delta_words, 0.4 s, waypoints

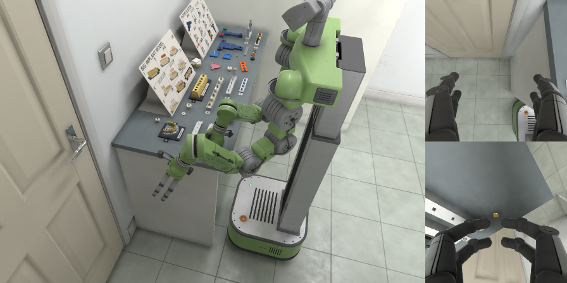R 11 1063 946, -32 93 -20, 52 0 -85, 15, tips 18 -16 130, 18 16 130, -18 16 131, -18 -16 131. L -139 959 729, -44 89 12, 27 0 96, 126, tips 18 74 147, 18 -74 147, -18 -74 147, -18 74 147. Base. Camera 1085, 2 71 70, 100 -3 0

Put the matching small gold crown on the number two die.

R down 16 near 1 tipaway 0 open 1t500500500i500500500m500500500r500500500 L right 0 B500500500
